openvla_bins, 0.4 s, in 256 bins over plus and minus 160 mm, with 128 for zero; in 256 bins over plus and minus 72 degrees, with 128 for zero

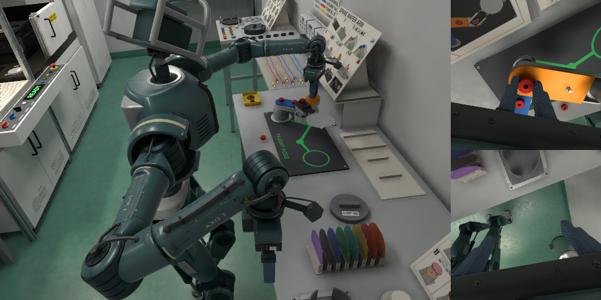R 85 204 675, 9 80 60, -4 60 -80, 110. L 372 -238 1402, 8 80 60, -55 54 -64, 24. Base. Camera 837, -9 -80 -60

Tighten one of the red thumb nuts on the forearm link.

128 128 128 128 128 128 255 128 128 128 130 144 140 24 128 128 128
